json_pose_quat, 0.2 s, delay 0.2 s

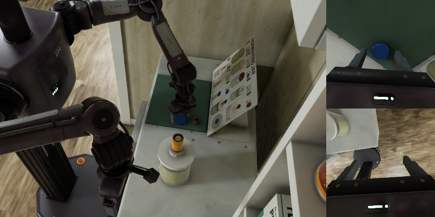R 445 -296 366, 0 0 -100, 0 -100 0, 110. L 524 221 35, 0 0 -100, 76 65 0, 70. Base. Camera 607 -571 1095, -13 61 -78, 97 24 2
{"right": {"position": [0.445, -0.296, 0.366], "rotation": [0.000, 1.000, 0.000, -0.001], "gripper": 0.110}, "left": {"position": [0.524, 0.221, 0.035], "rotation": [0.000, -0.421, -0.907, 0.000], "gripper": 0.070}, "base": [0.000, 0.000, 0.000]}

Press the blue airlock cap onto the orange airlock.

{"left": {"position": [0.524, 0.220, 0.023], "rotation": [0.002, -0.419, -0.908, 0.000], "gripper": 0.030}}
